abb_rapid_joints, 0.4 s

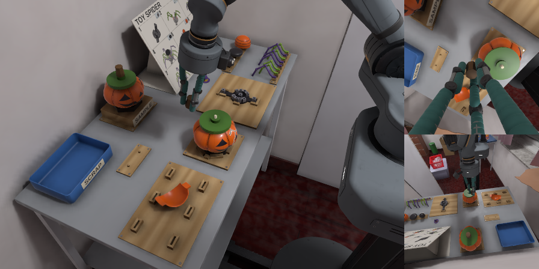R joints 63 -80 37 92 -17 48 -156, 570 -22 184, 18 1 -98, -29 -96 -6, 24. Torso joints 805. Base. Camera 257 576 757, 29 -63 -72, -91 -42 0
MoveAbsJ [63.2,-79.9,36.5,92.0,-16.5,48.5,-156.3], vmax, fine, tool0;
g_MoveTo 24.4;
Set_torso [804.5];
Set_base [0.0,0.0,0.0];

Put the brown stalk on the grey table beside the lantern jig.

MoveAbsJ [59.0,-77.6,50.3,80.0,-18.6,43.1,-141.2], vmax, fine, tool0;
g_MoveTo 0.5;
Set_torso [806.5];
Set_base [-0.2,0.0,0.0];
